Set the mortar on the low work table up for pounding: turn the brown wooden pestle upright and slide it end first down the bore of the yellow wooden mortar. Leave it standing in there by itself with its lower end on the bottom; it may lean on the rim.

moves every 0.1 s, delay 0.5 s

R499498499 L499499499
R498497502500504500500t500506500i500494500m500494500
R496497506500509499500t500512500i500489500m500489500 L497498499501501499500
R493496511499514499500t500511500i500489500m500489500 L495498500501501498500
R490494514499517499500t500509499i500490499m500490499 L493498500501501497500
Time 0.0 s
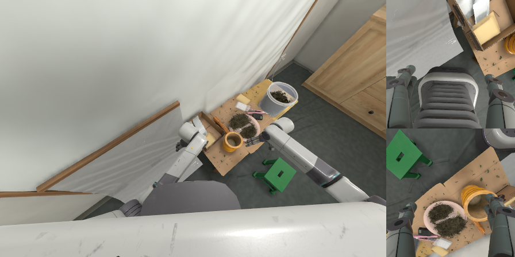C564 R607696319500600500400500494126t500425646i512574647m488574647e629604231 L496694311500600500600500506126t500575645i512426647m488426647e451632227

R488493517499519499500t500507500i500489500m500489500 L492498500501502496500
R488494517499520498500t500506500i500489500m500489500 L492498499502502496500
R488494516499519498500t500506500i500488500m500488500 L493498499502502497500
R488494516499519499500t500506500i500489500m500489500 L492499499501501497500
R489494517499520499500t500507500i500489500m500489500 L492498499501501497500
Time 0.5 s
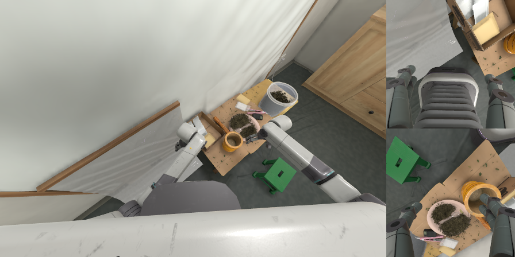C564 R605695324501600499401501513106t500438646i512561647m488561647e625609234 L495694311502600501600498505126t500575645i512426647m488426647e449632226

R488494517499520499500t500508500i500495500m500495500 L492498499501502497500
R488493517499519498500t500509500i500495500m500495500 L493498500502502497500
R489493517499519498500t500509500i500496500m500496500 L492498500502502496500
R489493517499519499500t500509500i500496500m500496500 L492498499501502496500
R489494516499520499500t500501500i500495500m500495500 L492498499501502497500
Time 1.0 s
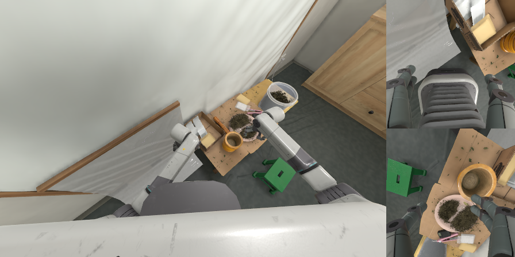C564 R599692333502600496412504547079t500448646i512544647m488544647e616615242 L491694310508600503600492501126t500575645i512426647m488426647e445633222

R488494517499520499500t500509499i500490499m500490499 L492499499501501497500
R488494517499519498500t500502500i500499500m500499500 L492498500502501497500
R489494517499519498500i500503500m500503500 L493498500502502496500
R489494517499519499500 L493498499501502496500
R489493517500519499500 L492498499501502497500
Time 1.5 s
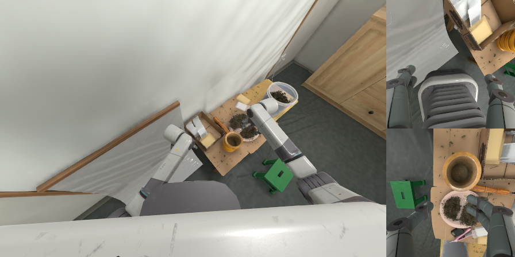C564 R594690341502600493431507572062t500459646i512538647m488538647e608619250 L488693311514599505599486498126t500575645i512426647m488426647e442633220

R489493516500519498500i500501500m500501500 L492498499502501497500
R488493516499519498500 L493499499502501497500
R488494517499519499500 L492498500501502497500
R489494517499520499500 L492498500501502497500e490500500
R489494517499520499500 L492498499501502496500
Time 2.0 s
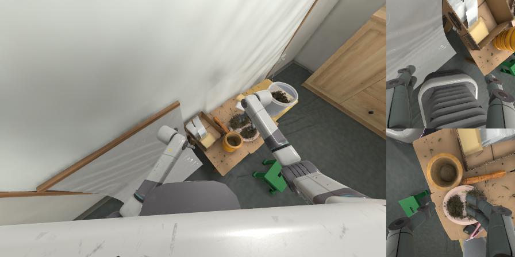C564 R587687351501599490465510593058t500462646i512537647m488537647e596621262 L484693311521598507598480494126t500575645i512426647m488426647e438633217

R488493517499519498500 L493499499502502496500
R488493516499519498500 L492498500502502497500
R489493516500520499500 L492498499501501497500
R489494516500519499500 L493498499501501497500
R489494516499519499500 L493499500501502497500
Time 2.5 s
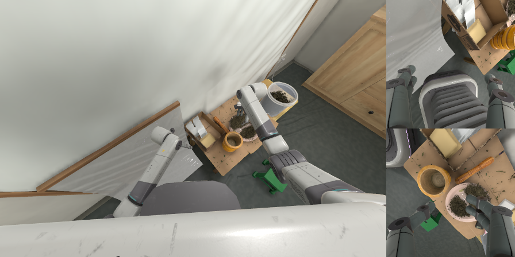C564 R582685359500599488497512599058t500462646i512537647m488537647e588620270 L481693311526596509596475491126t500575645i512426647m488426647e435633215

R489493517499520498500 L492498500502502496500
R490494515499517499500 L493498500
R492495510500514499500 L495499498501501498500
R497497505500509499500 L497499499
hold
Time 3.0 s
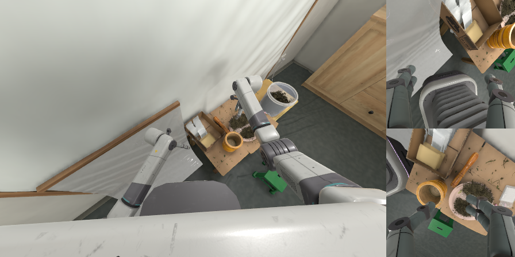C564 R576683368497599486531514594058t500462646i512537647m488537647e580616280 L477692310532594510594470488126t500575645i512426647m488426647e431632213

L500498500500500499500
R499498499
hold
hold
hold
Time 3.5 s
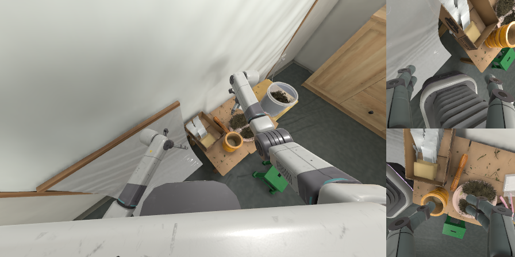C564 R573681375496599486554514583058t500462646i512537647m488537647e574610287 L475692310536593511593466485126t500575645i512426647m488426647e429632212

R500498498
R500497498 L500498499
R500497498
hold
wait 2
R500500499 L499500499
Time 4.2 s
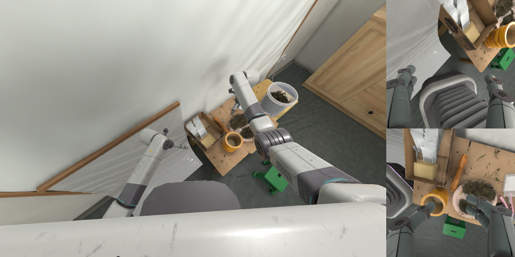C564 R572681374496599486554514583058t500462646i512537647m488537647e574610287 L475692311536593511593465485126t500575645i512426647m488426647e428632212

R500505498e497507502 L499505498e498506502
R499513498e496518502 L500512498e498513502
R499520497499500500500e497529502 L500519498499500500500e499521502
R500522499e498532502 L500522499e500524503
R500527499e498533502 L500526499e500524502
R500525499500500500500e498532502 L500525499e500524502
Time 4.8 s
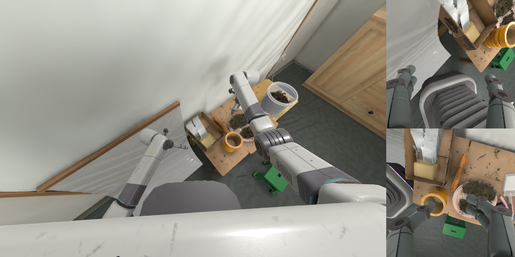C564 R573681374496599486554514583058t500462646i512537647m488537647e574610287 L474692310536593511593465485126t500575645i512426647m488426647e428632212

R500521499e498532502 L500522498e500524502
R499517499e499532502 L500518499500500500500e500524502
R499519499e499533502 L500519499e500524502
R500520499e498533503 L500519499e500525503
R500521499e498534503 L500521499e500525502
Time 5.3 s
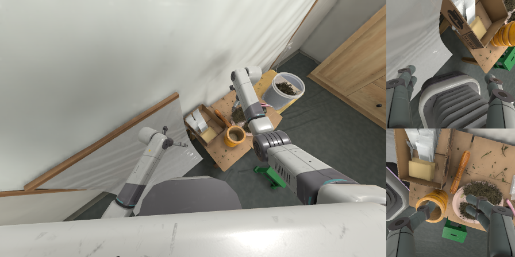C568 R573681365496599485554515583058t500462646i512537647m488537647e573614278 L475692301536593510593465485126t500575645i512426647m488426647e428629203

R500518499e499533503 L500518500e500525503
R500518499e499533503 L500519499e500525503
R500518499e498533504 L500518499e499525503
R500518500e497533504 L500520499e500525503
R500518500e497533505 L500519500e500526503
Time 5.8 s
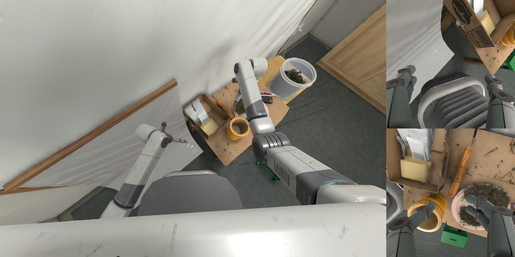C573 R574677355495599485554515582058t500462646i512537647m488537647e573616268 L476687291536593510593465485126t500575645i512426647m488426647e428626194

R500517500e497533505 L500517501e500525503
R499516500e497533505 L499517501e500525503
R499515500e497533505 L499517501e500525503
R500511500e496533506 L500514501501500500500e499525503
R500506501501500500500e495529506 L500508501e499523503
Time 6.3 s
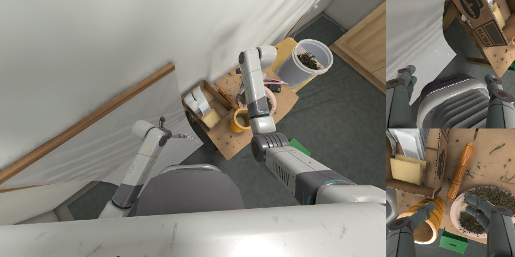C577 R575671345495599485555515582058t500462646i512537647m488537647e572615259 L477681282536593509593465485126t500575645i512426647m488426647e428620185

R500499501e495515505 L500501502501500500500e500513503
R500495501 L500498501
L500498499
hold
hold
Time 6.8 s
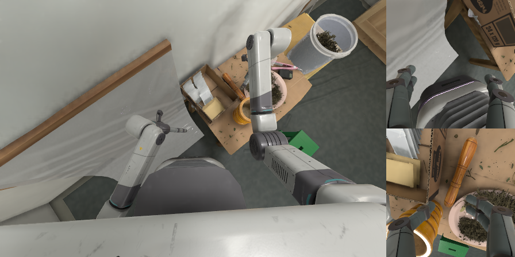C583 R575660335495599485555515582058t500462646i512537647m488537647e571614249 L477671272536593510593465485126t500575645i512426647m488426647e428614174

R496505504500505499500t500501500i500499500m500499500
R491509510500509498500t500502500i500498500m500498500
R486514517500512497500t500508498i500494499m500494499
R483517523500514496500t500502500i500499500m500499500
R483522523500515495500t500508498i500494499m500494499
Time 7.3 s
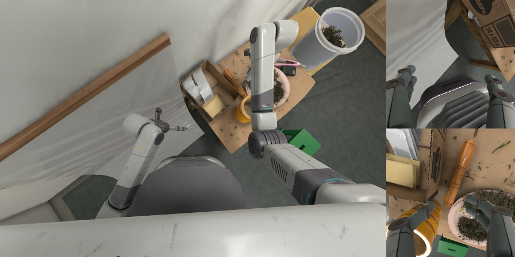C583 R576657334495599486555515582058t500462646i512537647m488537647e570616249 L477668271536593511593466484126t500575645i512426647m488426647e428615173

R485523520501514496500t500499500i500500501m500500501
R489521512501512497500
R494516505501510497500t500496501
R498508501i500501500m500501500
R499502500
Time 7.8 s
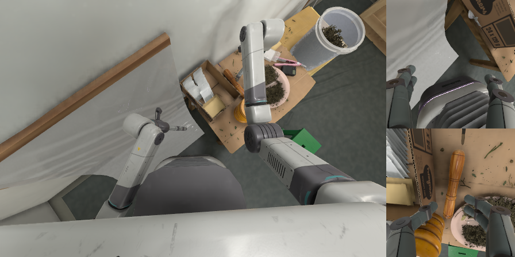C583 R569665344498599486573511568049t500467645i512533646m488533646e564612256 L477668271536593511593466484126t500575645i512426647m488426647e428615173

hold
hold
hold
hold
R500506499
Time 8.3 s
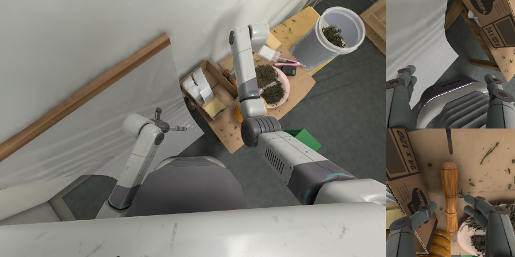C583 R566673347500599487582507557052t500465645i512534647m488534647e561610260 L477668271536593511593465484126t500575645i512426647m488426647e428615173

R500514500501501499500
R499519499
R499519499
R499516498
R499510499t500503500i500497500m500497500
R499505499t500505500i500495500m500495500
R500502499t500505500i500495500m500495500
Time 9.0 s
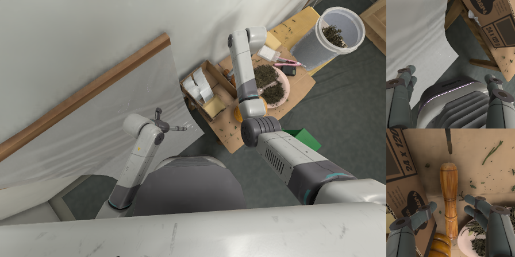C583 R565678347501599488582506557052t500465645i512534647m488534647e561610259 L477669271536593510593466484126t500575645i512426647m488426647e428615173

R500500499t500505500i500494500m500494500
Rt500505500i500494500m500494500
Rt500505500i500494500m500494500
Rt500505500i500494500m500494500
Rt500505500i500494500m500494500
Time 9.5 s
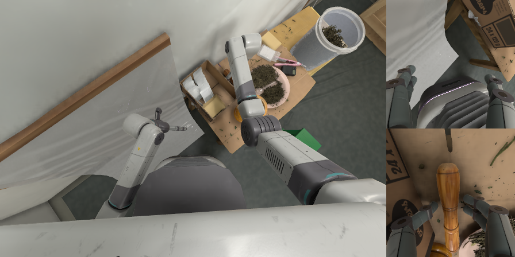C583 R565684347501599488582506557046t500468646i512531647m488531647e561609260 L477669271536593510593466484126t500575645i512426647m488426647e428615173

Rt500505500i500494500m500494500
Rt500501500i500497500m500494500
Rt500504499i500496499m500497499
R500498499t500513495i500490496m500491496
R500493499t500522491i500484494m500486494
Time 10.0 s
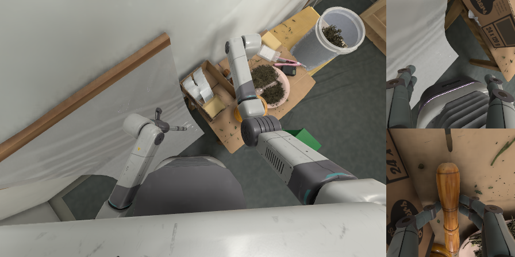C583 R565684347501599488582506557030t500476646i512522647m488522647e561609260 L477669271536593510593465484126t500575645i512426647m488426647e428615173

R501486500t500524490i500482493m500483493
R502476501
R502468501t500522491
R502459501
R502456502500501500500
R501452505503503502500
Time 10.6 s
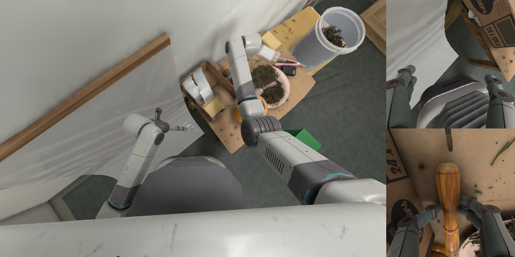C583 R565683347501599488582506557024t500478645i512519647m488519646e561609260 L477669271536593510593465484126t500575645i512426647m488426647e428615173

R500452507505505505500
R501452504508506508500
R502455500511507510500
R503458495513508511500e496508487
R503462491513507510500
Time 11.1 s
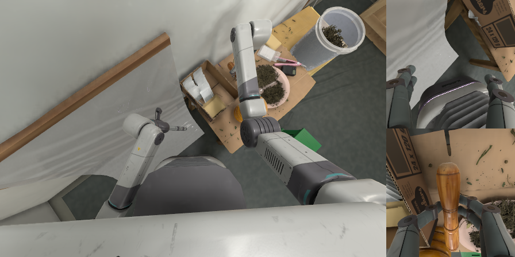C583 R566664348500599489583506556023t500479645i512519646m488519646e560610259 L477669271536593510593465484126t500575645i512426647m488426647e428615173

R505465487513506510500
R505467484514504510500
R506469480515503509500
R507472477516502509500e497511472
R509474475516501509500e510513465
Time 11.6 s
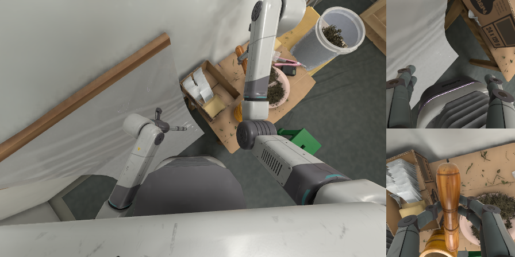C583 R567641349484598509588510547023t500479645i512519646m488519646e557613254 L477669271536593510593465484126t500575645i512426647m488426647e428615173

R509477473516499509500e517513462
R508479472516498508500e513511461
R508481470515497508500e512509460
R508482469516495508500e507506462
R508485470515494508500e506503463
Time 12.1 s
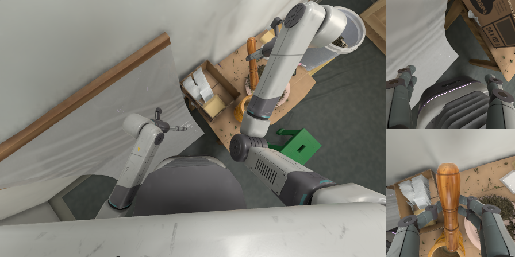C583 R570625340468588537589513545023t500479645i512519646m488519646e555618239 L477668271536593510593465484126t500575645i512426647m488426647e428615173

R509488469515493509500e508501462
R510488469515492509500e514499461
R509490469514490508500e514497463
R508492471513490508500e508497473
R508493472512489509500e502498483
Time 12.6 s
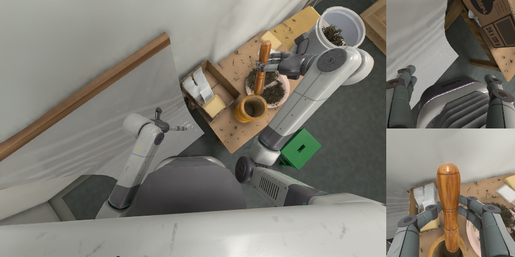C583 R573615327456570556585512552023t500479645i512519646m488519646e560622221 L477668271536593510593465484126t500575645i512426647m488426647e428615173

R507496474512489509500e502499489
R506496476512488509500e510497487
R506498477511488509500e520496484
R506497479511487509500e527495484
R505499482510487509500e528495488
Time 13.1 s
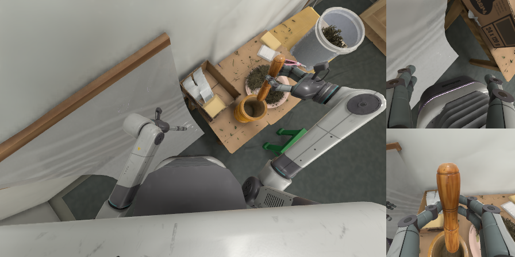C583 R578610310436544563573508568023t500479645i512519646m488519646e564622200 L477669271536593510593466484126t500575645i512426647m488426647e428615174

R505500486508489507500e527494490
R504500489505492506500e524494491
R501499494503495503500e515496495
Re507499499
R499499499
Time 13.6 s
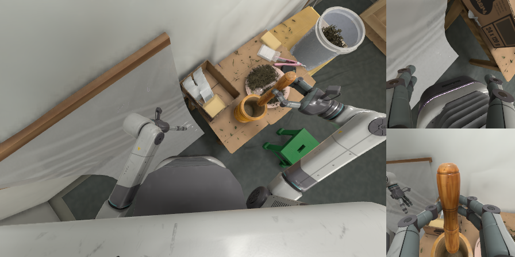C583 R581609299419522555557503582023t500479645i512519647m488519646e570620193 L477669271536593510593466484126t500575645i512426647m488426647e428615174

hold
R500499499
R499506499
R499516500
R499527500
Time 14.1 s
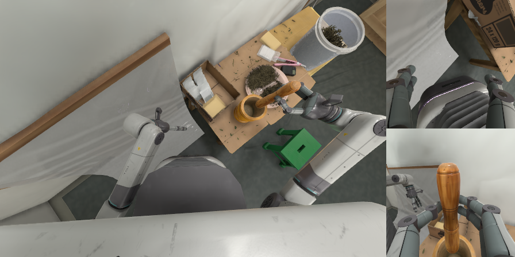C583 R582609294412511545546500589023t500479645i512519647m488519646e580618189 L477669271536593510593466484126t500575645i512426647m488426647e428615174

R499535500
R500538500
R500537500e495502506
R500536499
R499532499
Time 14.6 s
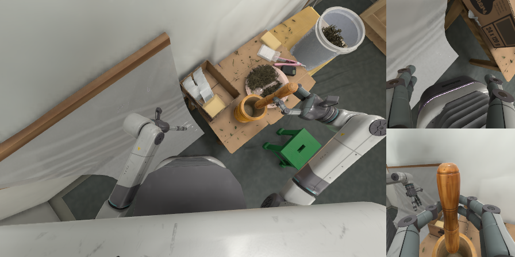C583 R582613294412511545546500589023t500479645i512519647m488519646e579618189 L477669271536593510593466484126t500575645i512426647m488426647e428615174

R499524499
R500517500
R500512500
R500508500
R499505499
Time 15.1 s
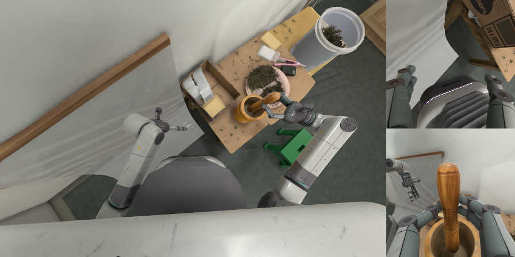C583 R582635295411510545546500589023t500479645i512519647m488519646e577619191 L477669271536593510593466484126t500575645i512426647m488426647e428615174

R499503499
hold
hold
hold
Rt500511496i500491497m500491497
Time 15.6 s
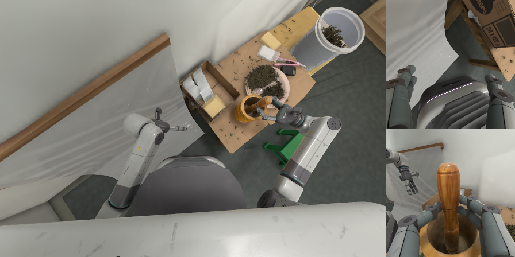C583 R582643295411510545546500589023t500479645i512519647m488519646e578619192 L477669271536593510593466484126t500575645i512426647m488426647e428615174

Rt500501500i500499500m500499500
Rt500499500i500501500m500501500
Rt500499500i500501500m500502500
Rt500499500i500502500m500502500
Rt500498500i500503500m500502500
Rt500491500i500509500m500509500
Ri500509500m500509500
Rt500495500
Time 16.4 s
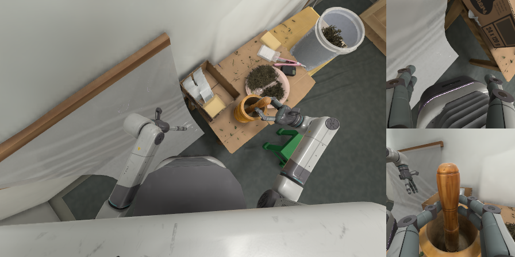C583 R582644295412511545546500589027t500476645i512521647m488520647e577619192 L477669271536593510593466484126t500575645i512426647m488426647e428615174

Rm500504500
hold
hold
R502498499
R506496497
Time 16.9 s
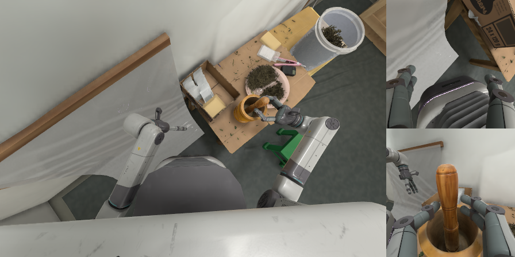C583 R582644295412511545546500589044t500468645i512529647m488529647e577619192 L477669271536593510593466484126t500575645i512426647m488426647e428615174

R513492493
R521488488e518495491
R530483484e527491487
R535477481e533486483
R535472481e534483483
